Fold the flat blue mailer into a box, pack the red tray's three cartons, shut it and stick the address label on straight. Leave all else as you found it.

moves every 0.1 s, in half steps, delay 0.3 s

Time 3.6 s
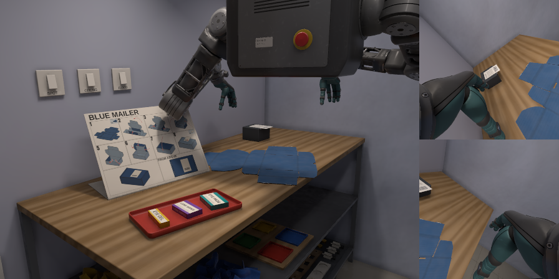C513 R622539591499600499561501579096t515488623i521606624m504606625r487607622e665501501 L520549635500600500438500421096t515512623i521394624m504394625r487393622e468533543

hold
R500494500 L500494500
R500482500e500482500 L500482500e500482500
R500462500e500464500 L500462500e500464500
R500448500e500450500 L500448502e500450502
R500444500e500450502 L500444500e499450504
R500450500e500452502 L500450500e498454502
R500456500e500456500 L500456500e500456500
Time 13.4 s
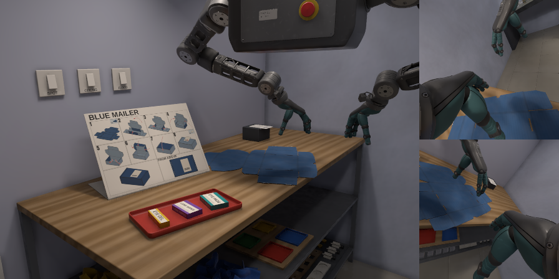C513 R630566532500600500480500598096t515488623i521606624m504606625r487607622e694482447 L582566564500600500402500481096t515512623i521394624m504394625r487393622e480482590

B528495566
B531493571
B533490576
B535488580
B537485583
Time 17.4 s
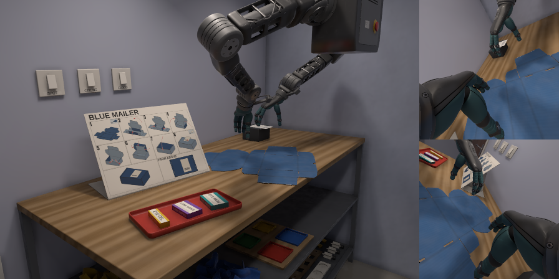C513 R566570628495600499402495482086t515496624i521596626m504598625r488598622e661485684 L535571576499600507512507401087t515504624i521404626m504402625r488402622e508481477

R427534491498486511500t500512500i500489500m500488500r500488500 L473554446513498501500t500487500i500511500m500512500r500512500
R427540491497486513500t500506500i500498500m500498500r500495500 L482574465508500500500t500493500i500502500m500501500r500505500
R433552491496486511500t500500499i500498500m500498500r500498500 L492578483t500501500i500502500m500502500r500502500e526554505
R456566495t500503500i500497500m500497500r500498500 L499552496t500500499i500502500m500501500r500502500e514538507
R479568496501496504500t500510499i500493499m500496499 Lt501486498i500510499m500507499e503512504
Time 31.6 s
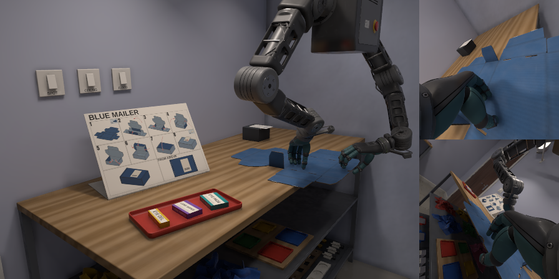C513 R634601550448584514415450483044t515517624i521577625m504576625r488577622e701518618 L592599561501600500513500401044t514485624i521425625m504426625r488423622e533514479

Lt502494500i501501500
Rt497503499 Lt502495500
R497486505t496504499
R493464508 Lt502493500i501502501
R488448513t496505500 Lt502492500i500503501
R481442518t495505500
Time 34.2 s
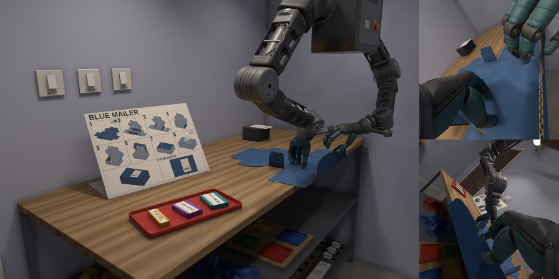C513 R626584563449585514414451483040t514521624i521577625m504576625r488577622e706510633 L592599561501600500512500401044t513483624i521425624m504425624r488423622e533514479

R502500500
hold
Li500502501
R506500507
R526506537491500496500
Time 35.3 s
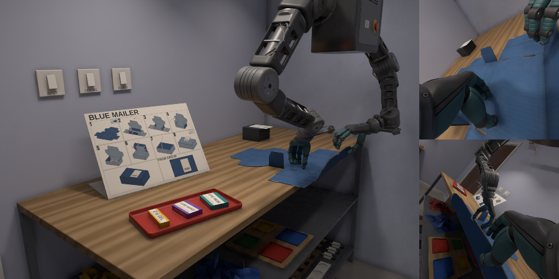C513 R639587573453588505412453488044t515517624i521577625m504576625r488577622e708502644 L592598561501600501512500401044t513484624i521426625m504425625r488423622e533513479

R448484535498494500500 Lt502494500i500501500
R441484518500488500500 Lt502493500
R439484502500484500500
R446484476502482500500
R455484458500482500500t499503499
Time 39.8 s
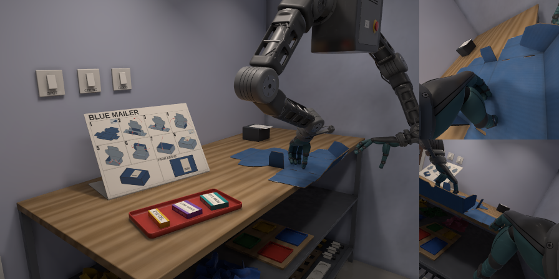C513 R673603589452588507428457554096t515488623i521601626m504606625r487607622e712505632 L592599561501600500512500401044t513484624i521425624m504425624r488423622e533514479

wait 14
R497546495497506505500
R492584489494510509500
R473582495496510511500
R462546516497506505500 Lt502494500
R454518536
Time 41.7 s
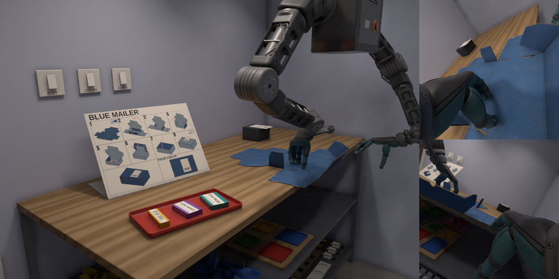C513 R673606588452588507428457555096t515488623i521601626m504606625r487607622e711507630 L592599561501600500512500401044t513484624i521426624m504425624r488423622e533513479

R453502538
R469480527502500500500
R490460512502502502500
R503446504 Lt502495500
R502442500500500502500
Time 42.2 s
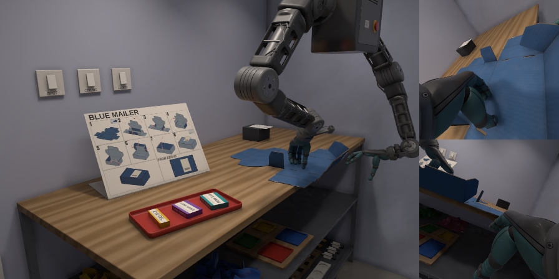C513 R663617592448585507433455559096t515488623i521601626m504606625r487607622e704515625 L592599561501600500512500401044t513484624i521425625m504425625r488423622e533514479

R497438496
R494436489500500502500
R486434480
R480436473e510482518
R475438466m500502499
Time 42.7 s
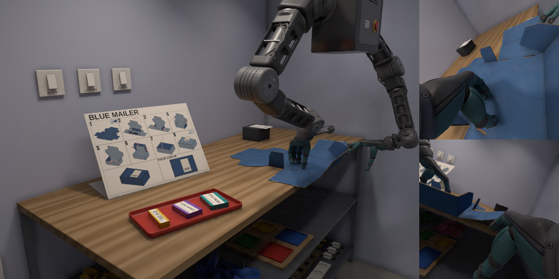C513 R662605593448585508434454559096t515488623i521602626m504605626r487607622e709508632 L592599561501600500512500401044t513484624i521425624m504425625r488423622e533514479

R471444459i501505498
R467452452i501507498
R463462449m500499500
R461474449i501507497
R461482449i501506498
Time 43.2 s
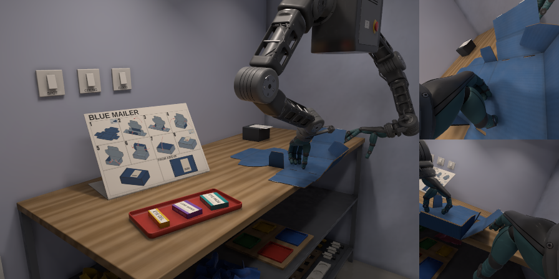C513 R656589587447585508434454560096t515488623i520601626m504607625r487607622e712503636 L592599561501600500512500401044t513484624i521425624m504425624r488423622e533514479

R464490452502500500500
R467496458504500499500
R478500474
Ri502501500
Ri502500500
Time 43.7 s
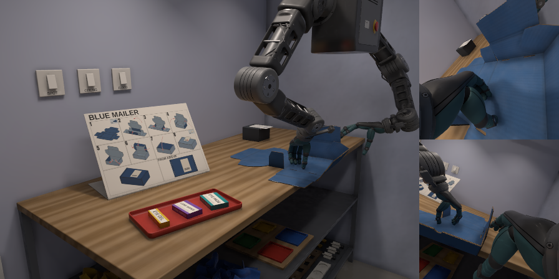C513 R647583574447585509435453560096t515488623i521607624m504606625r487607622e712507629 L592599561501600500512500401044t513484624i521425624m504425624r488423622e533514479

Ri502499500
hold
R510500508500498498500i501499501
R533502532498496498500i501498501
R557500547495494497500i500497501
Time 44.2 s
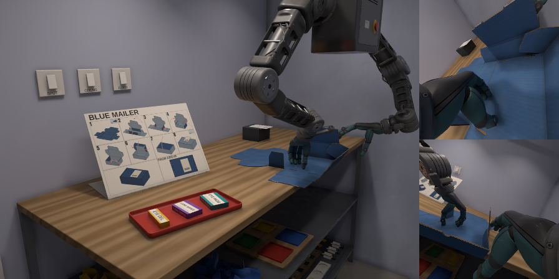C513 R644583571448585510435453559096t515488623i521608623m504606625r487607622e711508626 L592599561501600500512500401044t513484624i521425624m504425624r488423622e533514479

R568496541497490495500i500497501
R565488517500486490500i500498501
R556480496501482485500
R538474484502476481500i499499500
R505470473501472477500i499500500
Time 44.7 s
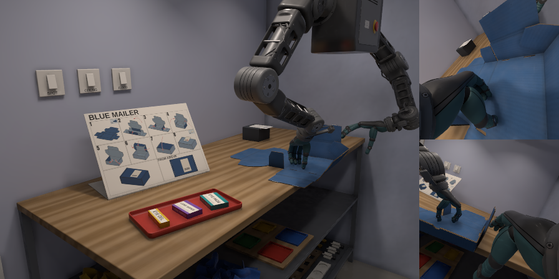C513 R653583578449586506431455557096t515488623i522606624m504606625r487607622e713503634 L592599561501600500512500401044t513484624i521426624m504425624r488423622e533514479

R477466468501470475500
R462464465501468473500
R457466470503466473500 L497504495
R446472476503466475500 L495466495
R436480485506466478500 L497426496500498502500e483478485
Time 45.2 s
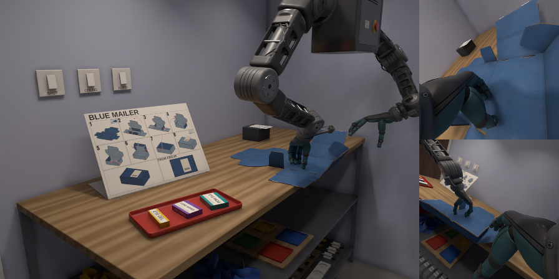C513 R658577573464593498415468541096t515488623i521606624m504606625r487607622e715495641 L592599561501600500512500401044t513484624i521425624m504425624r488423622e533514479

R423488492506464480500 L500396498t500503501i500498501m500498501e480472484
R416494499508462482500e473528510 L506402491505498503500i500497501e489474478
R413498506508462482500e465538509 L523424471511498506500e507478464
R411506512509462484500e455546509 L540450445519498510500e523482452
R405516524509462486500e444550516 L556472423524498516500e536484446
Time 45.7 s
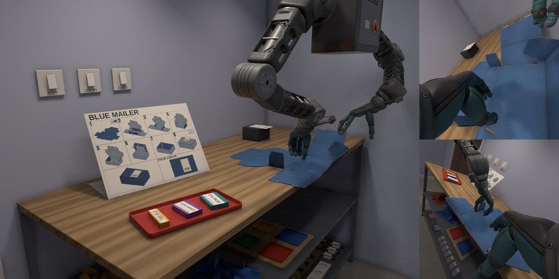C513 R645571567486599494402487512096t515488623i521606624m504606625r487607622e714494645 L591587561500600500513500401040t515480624i521426625m504425625r488423622e531510476

R403526534507464486500e431552522 L564486413528498519500e543488450
R410540537508466488500e423550524 L567492410532498518500e544494458
R429558531506474491500 L565498411532500516500e541500469
R459586519503484495500 L557510411529500510500e534504479
R485602507 L543528413526500505500e529508490
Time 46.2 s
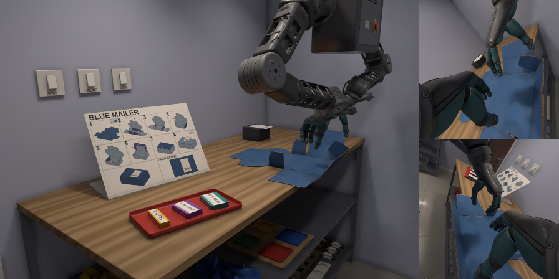C513 R623573572501600499402500480096t515488623i521606624m504606625r487607622e702506649 L601574548490598516515517403044t515483625i521424626m504423626r488423622e536506465

R498598502 L528552419522500497500
R500578502 L513556434517502494500
R500554502 L502538463
R502534500 L500514488502500498500
R504522501
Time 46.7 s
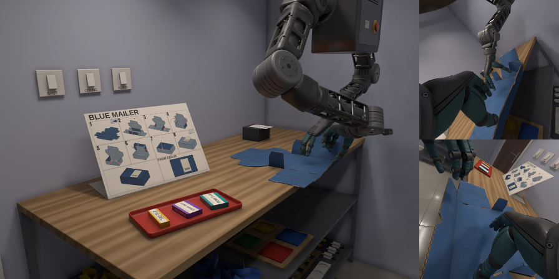C513 R613593576505600502406505467096t515488623i521606624m504606625r487607622e690514649 L613578527483591538514541410044t515483625i521424626m504423626r488423622e544507460

Rm500503502
R504518501
Rm501504503
hold
Rm501505502
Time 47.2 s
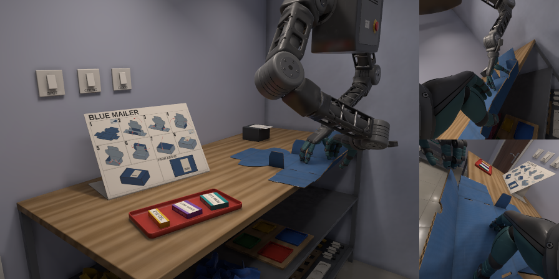C513 R612599576501600501405501467096t515488623i521606624m503604623r487607622e691515647 L614583522486590542514544411044t515483625i521424626m504423626r488423622e545507461

Rm501506502
hold
R504520501m501507501
L497498496
Rm502508501
hold
Rm502509501
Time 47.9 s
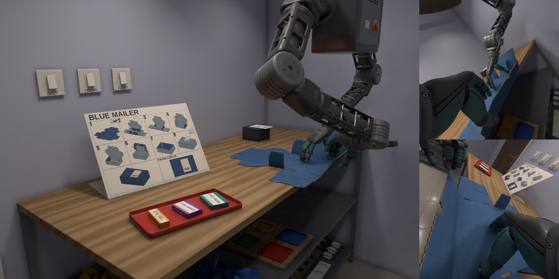C513 R612599576500600500405500467096t515488623i521606624m504604625r487607622e691515647 L614583522486590542514544411044t515483625i521424626m504423626r488423622e545507461

hold
Rm501509500 L497500496
Rm501510500
hold
Rm502510499
hold
Rm502511499
hold
hold
hold
Rm501511499
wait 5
L492504500
L468530505501500494500
Rm502511499 L446554513503500487500
L433540522
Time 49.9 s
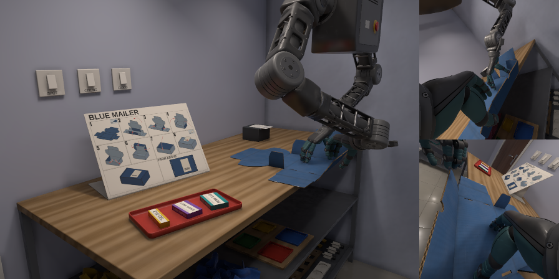C513 R613599576500600500405500468096t515488623i521606624m504606625r487607622e691515647 L614583522486590542514544411044t515483625i521424626m504423626r488423622e545507460

L440504527501500494500
Rm501503501 L452478533500504498500
Rm500500501 L458472542500508500500
Rm500498502 L472472551500514500500
Rm500496502 L491474555500516500500
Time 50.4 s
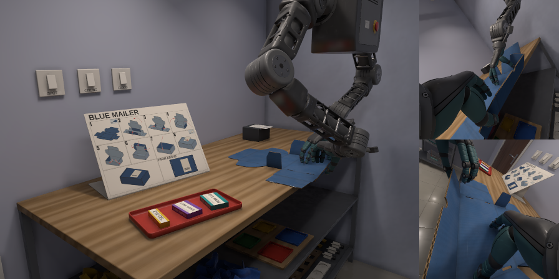C513 R612599576500600500405500468096t515488623i521606624m505615624r487607622e691515647 L602589527492590543517544412044t515483625i521424626m504423626r488423622e539505462

Rm500495502 L513478554500518500500t501496499
Rm500494502 L531484551500518500500t501494499e494518522
Rm501493503 L547492548502516500500t501490499e504530528
Rm501492503 L554500542502514500500t502486499
Rm502491503 L556510531502512500500t500486499
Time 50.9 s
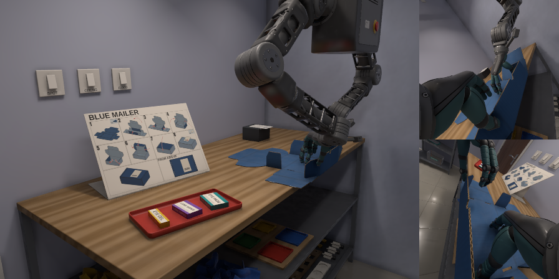C513 R612599576500600500405500468096t515488623i521606624m504613624r487607622e691515647 L600583539497590543506543410053t514491625i521424626m504423626r488423622e533500463

Rt499499500m501489503 L553518518500512500500t500490499
Rm501488504 L549524508500510500500
Rm501488504 L535522501500508500500t499499501i500501500m500501500r500505500
Rm501486504 L493496495496498501500t499503501i500502500m500502500r500502500
Rm501485504 L451470490491490504500t499504501
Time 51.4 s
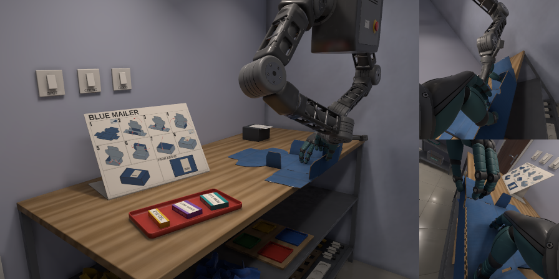C513 R612599576500600500405500467096t515488623i521606624m504612624r487607622e691515647 L612584546502590544496544410039t516477623i521424626m504423626r488423622e536508469

Rm501484504 L436458489482486510500t499503500
Rm501483503 L449464490472490514500t498502500
Rm501484503 L464468493466494515500
Rm501483503 L464472493464496516500
Rm501482503 L463476498464500514500t494498500e484486499
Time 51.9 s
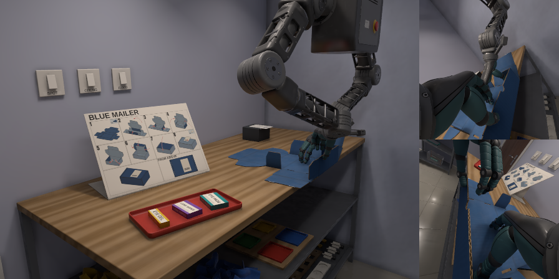C513 R611599576499600500405500467096t515488623i521606624m504610625r487607622e691515647 L606581545497593536498536407041t518481625i521426626m504425626r488425622e535506466

Rm501482503 L465480499465502507500t499496500i500503500m500503500r500503500e479488506
Rm500481503 L466484505469506500500t501493499i500505499m500502499e471484510
L463488510472510494500t501497500i500502500m500503500
Rm500480503 L461494516475514487500t501493499i500504500m500502500
Rm501480503 L459498521477518480500t500501500i500499500m500501500
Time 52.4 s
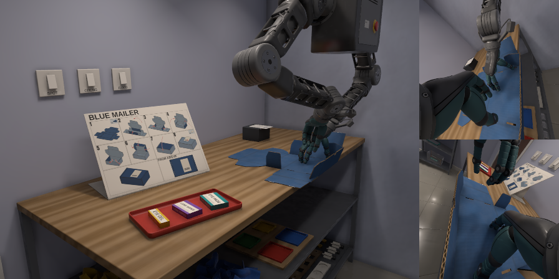C513 R611599576500600500405500467096t515488623i521606624m504610625r487607622e690515647 L597575543487599507497506400038t514480625i521427626m504427625r488426622e531501464

Rm501479503 L458500525478520474500
L459502529480520472500
Rm501479503 L459502531481520469500
Rm501479503 L459504529481520469500
Rm501478503 L457504529479520470500
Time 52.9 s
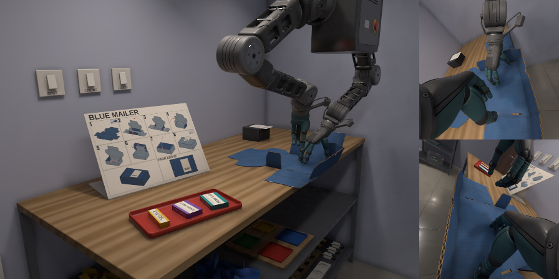C513 R611599576499600500406499467096t515488623i521606624m504609625r487607622e690515647 L587574547501599487481488403033t515477624i521429625m504429625r488428622e521493468

L459504529479520470500e449472568
L461504530481520469500
L461504529481520469500
L461506529479520470500
Rm500478502 L463506528479520470500r500501500
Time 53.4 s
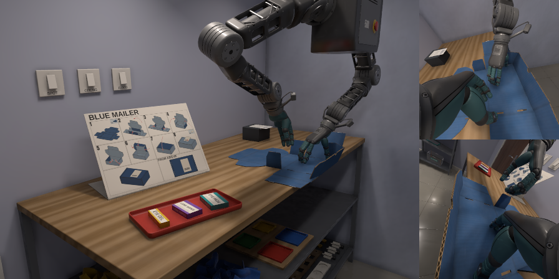C513 R610599576499600500406499467096t515488623i521606624m504607625r487607622e690515647 L576575553521593470460480411034t515477624i521429625m504429625r488428622e509486480

L469510527482520471500t500496500i500502500m500501500
L474518524487516476500t500501500i500499500m500499500
L483532518490512482500t500495500i500502500m500501500
L492546510494508489500t500501500i500501500
L499558504497504495500i500501500e510532531
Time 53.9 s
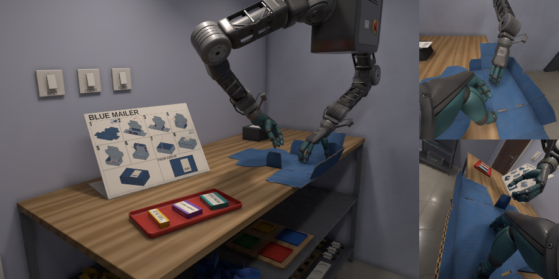C513 R610599576499600500406499467096t515488623i521606624m504606625r487607622e690515647 L566576559535580451440479423032t515476624i521429625m504429625r488429622e502484497

L502560502e511528524
L502542500
hold
Rm501480503
hold
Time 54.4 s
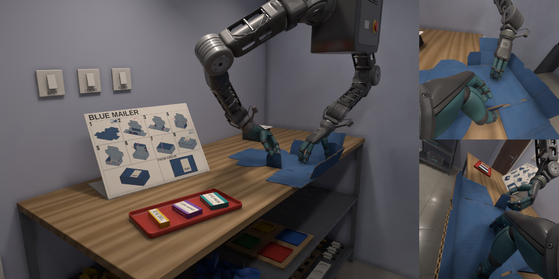C513 R610599576499600500406499467096t515488623i521606624m504606625r487607622e690515647 L564588561538575446435480427032t515477624i521430625m504430625r488429622e504492505

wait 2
Rm500481502
Rm500482502 L508502500
L509502502
hold
Rm501483502 L504500501
hold
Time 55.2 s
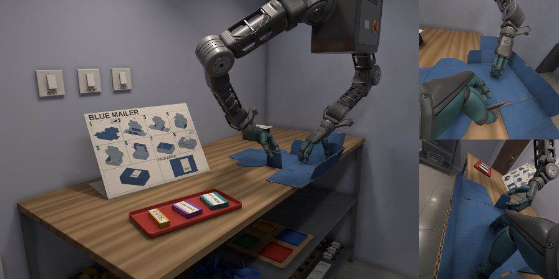C513 R610599576499600500406499467096t515488623i521606624m504605625r487607622e690515647 L564589561538575446435480426032t515477624i521430625m504430625r488429622e505493506

hold
L505500503t500496500i500504500m500504500r500505500
Rm501484503 L507500505
L508500509t500496500i500504500m500504500r500505500
L508500507t500496500i500504500m500504500r500505500
L508500507t500496500i500504500m500504500r500505500
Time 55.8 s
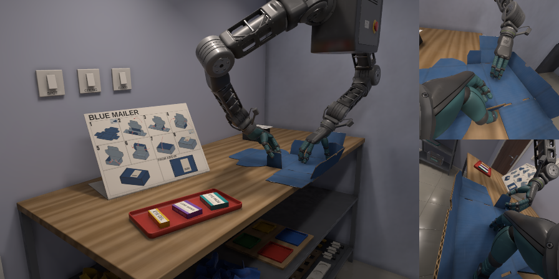C513 R610599576499600500406499467096t515488623i521606624m504605625r487607622e690515647 L565589562538575446435480426028t515475624i521432625m504432625r488431622e505493506

Rm500484502 L508500507t500496500i500504500m500504500r500505500
L508500509t500496500i500504500m500504500r500505500
L508500507t500496500i500504500m500504500r500505500
L509500506t500496500i500505500m500505500r500505500
L509500506t500496500i500505500m500505500r500505500
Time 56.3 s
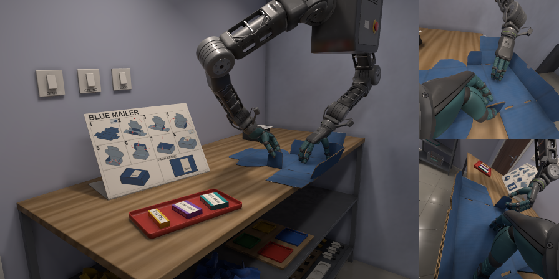C513 R611599576499600500406499467096t515488623i521606624m504606626r487607622e691515647 L566589563538575446435480426017t515469624i521438625m504438625r488439622e505493508

Rm501485502 L510500508t500495500i500505500m500505500r500505500
L508500507500500502500t500495500i500505500m500505500r500504500
L515496501507500513500t500495500i500505500m500505500
L521492494515500525500t500498500i500501500m499500500r500504500
L526488488519500533500t501488495i500506497m500501498
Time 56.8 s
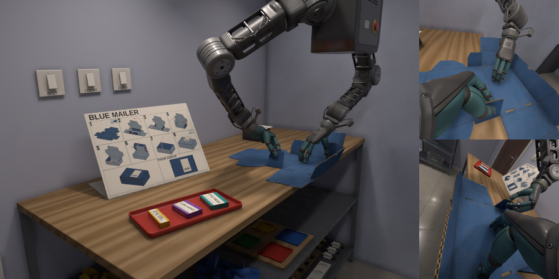C513 R611599576499600500406499467096t515488623i521606624m504606625r487607622e690515647 L568589565538575446435480426004t515464625i521445625m504445625r488447622e505494509

Rm500485503 L528488488521498534500t503478490i499511494m500504497
L528488488521498534500t505472487i499515493m501506497r501505497
Rm500486503 L531488490521498534500t505474488
Rm500488503 L529488490521498534500t505474488m501506497r501507497
L529490490521498534500r501506497
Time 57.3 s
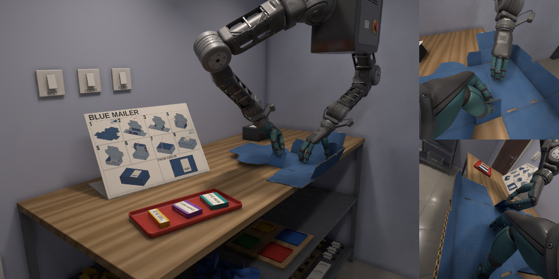C513 R611599576499600500406499467096t515488623i521606624m504605625r487607622e691515647 L571588564519589458441476423000t514461624i521447625m504448624r487450623e503489507

Rm500491502 L528492488521498534500
Rm500493502 L530492488521498534500r502507497
Rm499494502 L530494488522496536500
Rm499496502 L530496488522496536500
Rm499497502 L530498488522496536500
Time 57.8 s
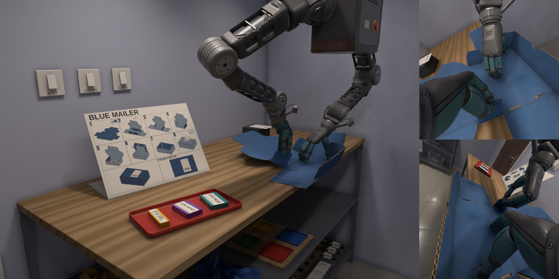C513 R611599575500600500406499467096t515488623i521606624m505601626r487607622e691515647 L576586561492596475450474418000t515461624i523449625m505449624r487450622e507494499

Rm498498502 L530502488521498534500e539544492
Rm498499502 L530504486521498534500e542544495
Rm498500502 L528506486523498534500e544546497
Rm498500503 L529508484523498534500e548546496
Rm498501503 L527510484524500536500e549546500
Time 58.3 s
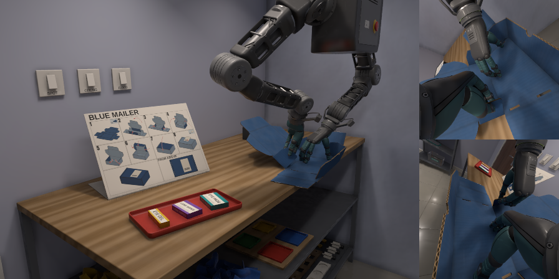C513 R611599575500600500406500467096t515488623i521606624m505602625r487607622e691515647 L581587559464593492460477411000t515461624i523449625m505449624r488450623e516505493

Rm498502502 L527512482524500536500r501508495e551542502
Rm498503502 L525514483523500534500e552542504
Rm498503501 L523514483521500532500e550538506
Rm498504501 L520514488520500528500
Rm497504501 L516510490515500521500
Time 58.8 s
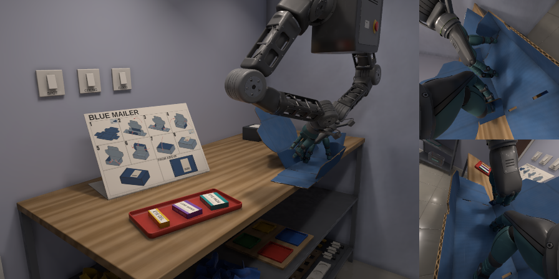C513 R612599575500600500406500467096t515488623i521606624m505603626r487607622e691515647 L585588556439579509467485407000t515461624i523449625m505449624r487450622e527515492

Rm497505501 L511504494509500512500
hold
Rm497505501
Rm497506501 Lt505473487i496514493r502509495
Rm497507501
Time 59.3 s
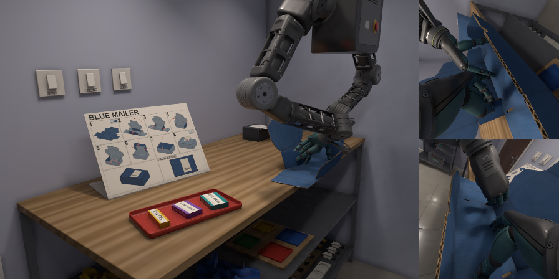C513 R612599575500600500406500467096t515488623i521606624m504604626r487607622e691515647 L588590554427566518469492405000t515462624i523449625m505449624r487450622e535521493

Li499513494
Rm497507500 L505498497i503511496r503510495
R504508507m497508500
R504468507 Lt504473488i498513494
R501424506
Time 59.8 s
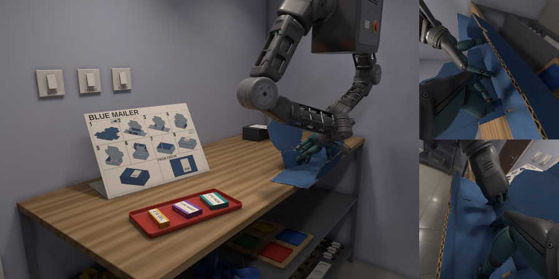C513 R612599575500600500406500467096t515488623i521606624m504604626r487607622e691515647 L588590554427566518469492405000t516461624i520449625m505449624r486450622e536521493

R502394502501502494500m501499500e505478525
R511398502500506498500m502495499e515472523
R523420503496512503500m502495499
R540444506493520508500
R555466509490528510500m501499500
